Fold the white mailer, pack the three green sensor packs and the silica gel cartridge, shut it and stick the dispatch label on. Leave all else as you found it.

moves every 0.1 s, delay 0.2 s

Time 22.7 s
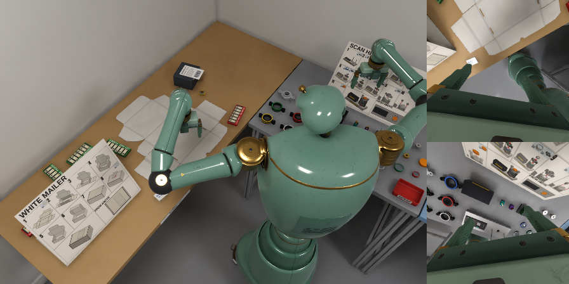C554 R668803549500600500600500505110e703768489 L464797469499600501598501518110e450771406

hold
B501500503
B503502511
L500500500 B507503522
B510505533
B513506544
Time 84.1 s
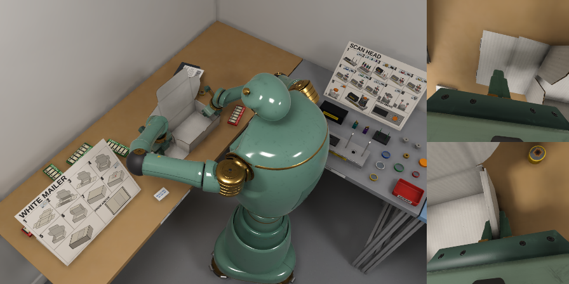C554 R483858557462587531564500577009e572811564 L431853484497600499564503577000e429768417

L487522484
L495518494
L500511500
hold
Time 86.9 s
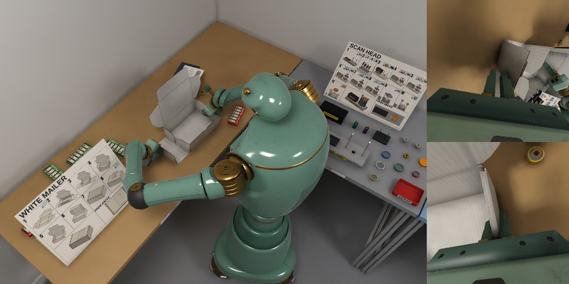C554 R484858557462587532564499577009e572811564 L436852494537579549553439559024e430784399

L507488516507495501508
L509490519507495502500e499497501
L511492521507495502500e498497506
L513493523509495500500
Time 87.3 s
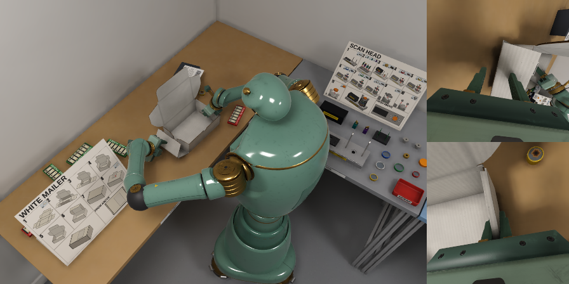C554 R483858557463587532564499577009e572811563 L438847499533574559550434556050e430783398

L514495524510495498505
L514498525506495501500
L514500525501495505500
L515501523496496508500
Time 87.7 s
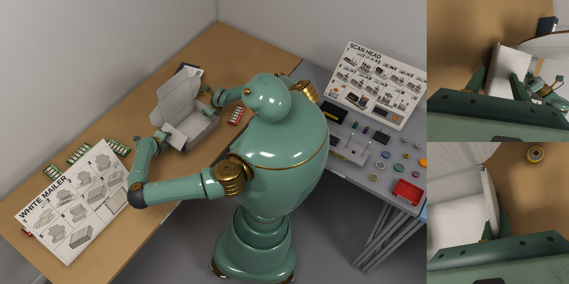C554 R483858557463587532564499577009e572811564 L444844508529566570546427550055e430784401

L514503518493497510500
L509504511492497510500
L503505505492498510500
L501506503492498509500
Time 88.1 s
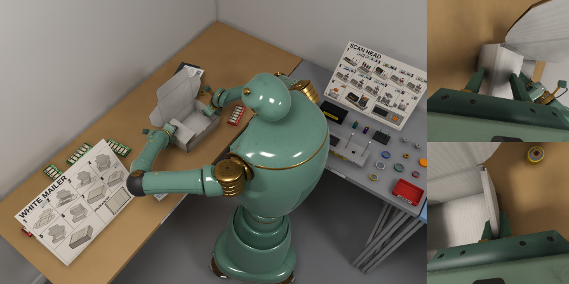C554 R483858557463587532564499577009e572811564 L450844516517572567552435556055e429779412

L501506502492498509497
L500506502492499509500
L499506500493499509494e502494516
L499506500494498508500
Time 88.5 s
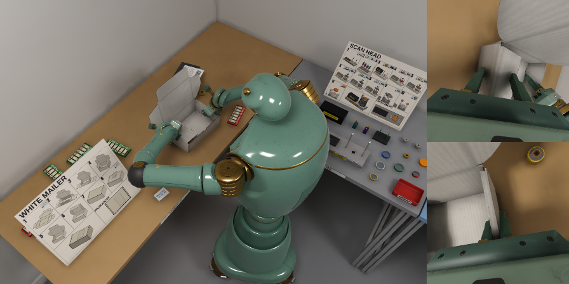C554 R483858557463587532564499577009e572811564 L451846517504580560558449564055e430777419

L499506499494498509483
L498507498494498511500
L499507498493498512490
L497508496492498512486
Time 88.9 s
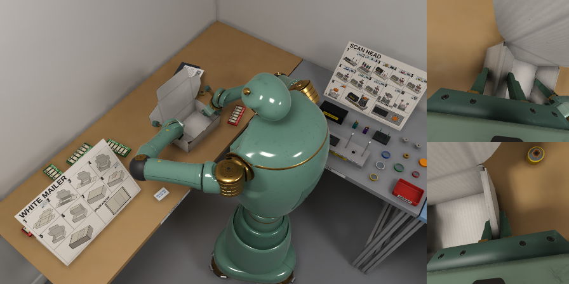C554 R483858557463587532564499577009e572811564 L450849517492585553562463569039e431776425

L498507497492499512490
L497505497493500511490
L497505496494500509490
L497504496492500509491
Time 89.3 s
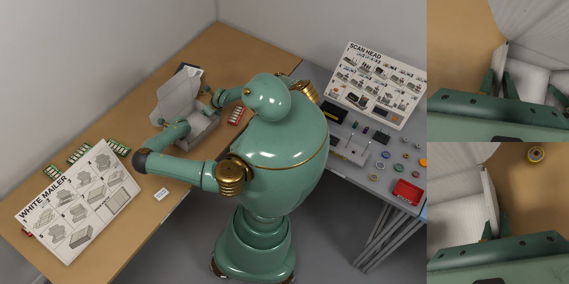C554 R483859557463587532564499577009e572811564 L449850515474586544565482574019e433774432

L498504496490500509492
L499503497492500505493
L499502498497500501495
L499502499499500500495
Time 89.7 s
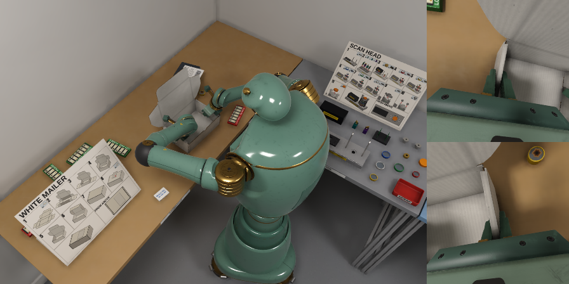C554 R483859557463587532564500577009e572811563 L448851514462586535566499575010e435773438

L499502499499500500495
hold
hold
hold
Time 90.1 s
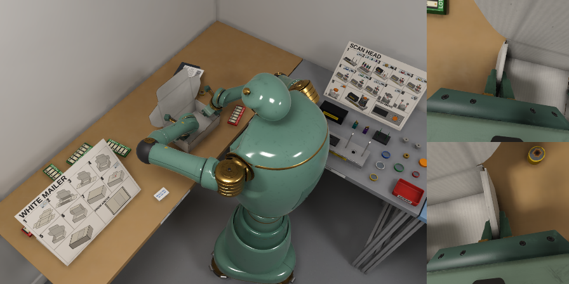C554 R483859557462587532564500577009e572811564 L448851514461586534566500575008e435773438

hold
hold
hold
hold
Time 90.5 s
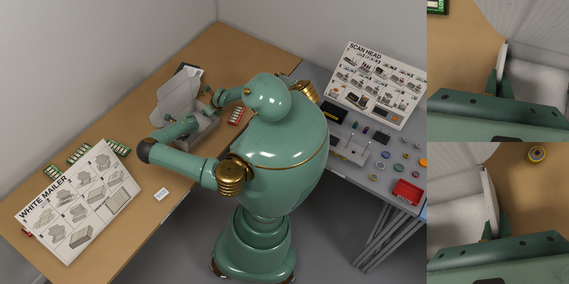C554 R483859557462587532564500577009e572811564 L448851514461586534566501575008e435773438

L500502500500500499508
L500503500
L500508500
L500513500500500499508
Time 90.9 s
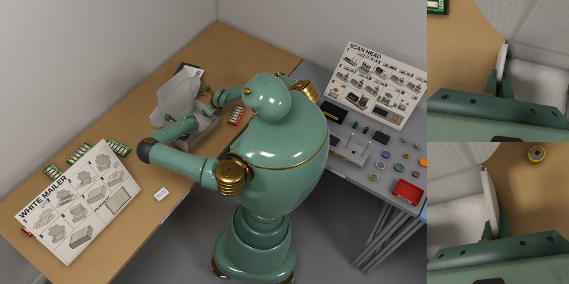C554 R483859557462587532564500577009e572811564 L448851514461586534566500575009e435773438

L500518500e502508503
L500519500
L500517500499500499500
L500515500
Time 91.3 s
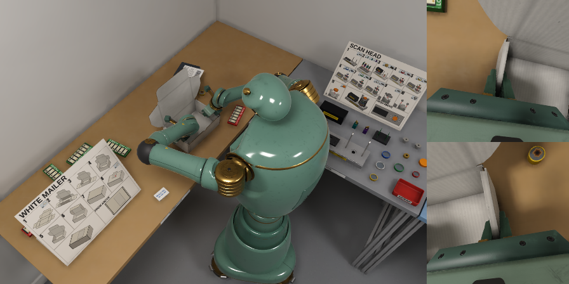C554 R483859557462587531564500577009e572811564 L448854514461586534566500575009e436775439

L500511500
L500509500
hold
hold
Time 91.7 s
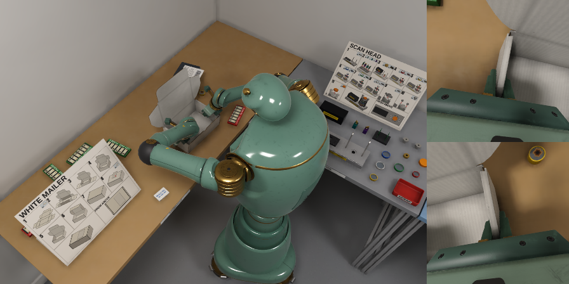C554 R483859557462587531564500577009e572811564 L448857514461586534566500575009e436776439

L500509500
L500510500
L500511500
hold
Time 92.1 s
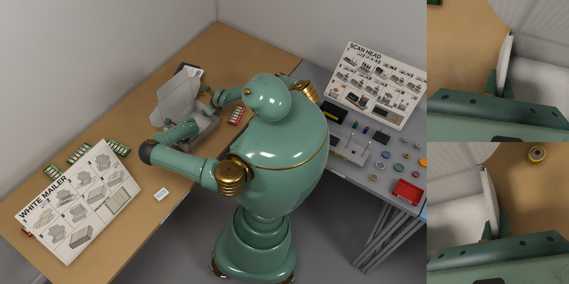C554 R483859557462587531564500577009e572811564 L448858514461586533566501575009e436777440

hold
hold
L500510501
hold
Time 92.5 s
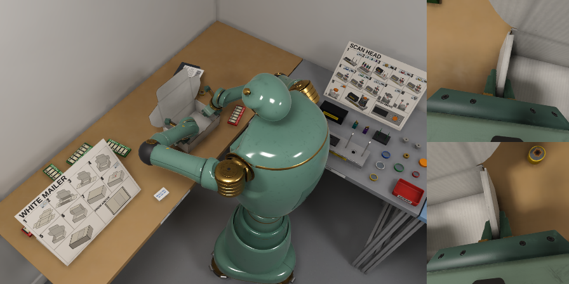C554 R483859557462587531564500577009e572811564 L448858514462586533566501575009e436777440

hold
hold
hold
hold
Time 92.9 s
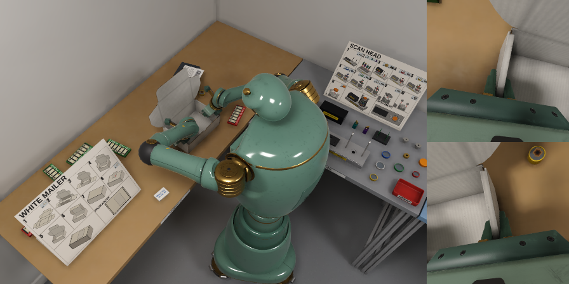C554 R483859557462587531564500577009e572811564 L448858514462587533566501575009e436777440

R499506500501500501523 L499509501501501500523
hold
L499508501501500501500
R500506500
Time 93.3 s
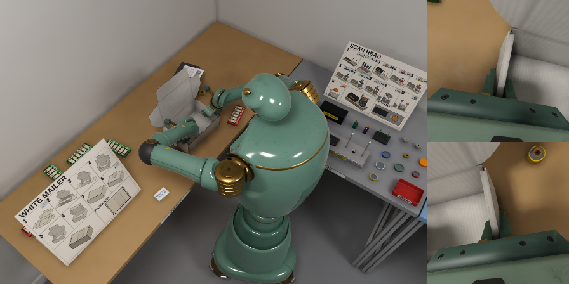C554 R483859557463587532564500577024e572811563 L448858514463587533566500575032e436777439

R500496500500498501508e503495504 L500498500501502502507
R501479499500495501500e504487509 L501481498501505501500
R504462500501490501505 L504464495501509501505
R509453498500485501500 L506454490501513500500
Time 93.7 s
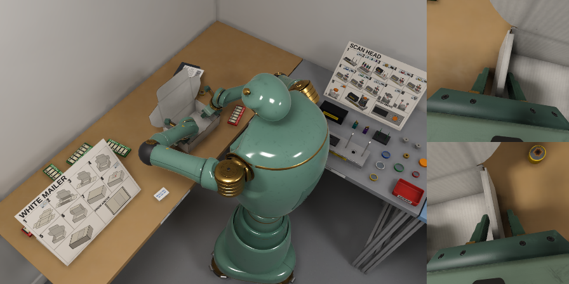C554 R483857557462588530562500578040e573809565 L448858514464587533568500574039e435775438

R512458500499483500500 L505458488501516499500
R510466506499481500500 L499467489501518499500
R508474511498481500500 L493475490500518499500
R508478513498480500500 L489479490500518499500e494484469
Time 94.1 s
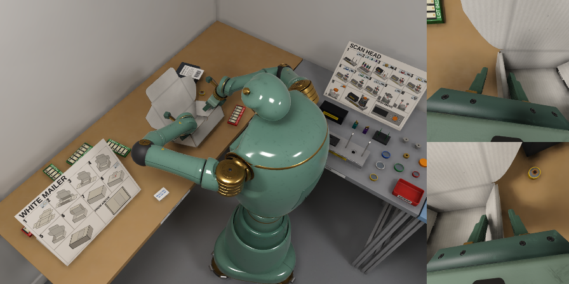C554 R487840556456587521545501589046e579799571 L450841510471587541581499559045e431764427

R509480516499481500500 L486482488499518499500
R509479514498480500500 L489482489499519499500
R507481513498480500500 L490482490500519499500
R506481514498480500500 L489482491500519498500
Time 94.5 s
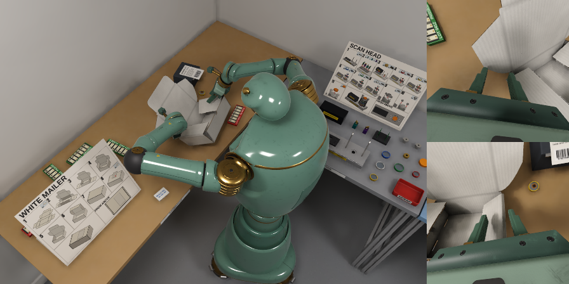C554 R490831562452588506518503598045e587792574 L446832506484587546593498536044e429759415

R505482514498480500500 L489483491500518498500
R503482513499481500500 L489483493500518499505
R500483513499481500500 L488484495500518499500
R497484514498480499500 L487484497500519499497
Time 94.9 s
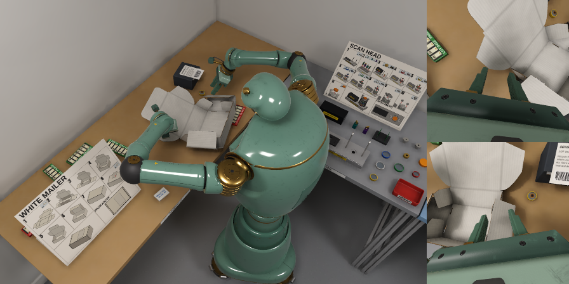C554 R492823567453588490489506599045e589787575 L441825502498588548599496510046e428757405

R493485514498480499500 L485485500500519499500
R489486514499481500500 L485487503500519499500
R486487514499481500500 L485488506500519499500
R483488515499481500500 L484488509500518499500
